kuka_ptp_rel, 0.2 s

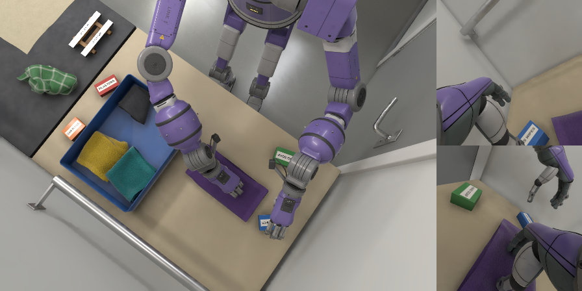R joints 93 2 -107 54 111 -32 -37, 533 132 20, 1 2 -100, 26 97 2, 54, tips 15 12 125, 21 81 126, 4 81 125, -12 82 122. L joints 40 34 -11 99 19 -59 22, 597 305 118, 31 3 -95, -95 -8 -31, 75, tips 15 -2 124, 21 -92 125, 4 -92 125, -13 -92 121. Torso joints 479. Base. Camera 615 128 1302, -14 -6 -99, -40 92 0

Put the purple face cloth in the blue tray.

R: PTP_REL {A1 -0.14, A2 -0.19, A3 0.09, A4 -0.34, A5 0.04, A6 -0.08, A7 -0.18}
R: GRIP(54.3)
L: PTP_REL {A1 0.05, A2 -0.01, A3 -0.01, A4 -0.10, A5 0.03, A6 0.04, A7 -0.03}
L: GRIP(75.3)
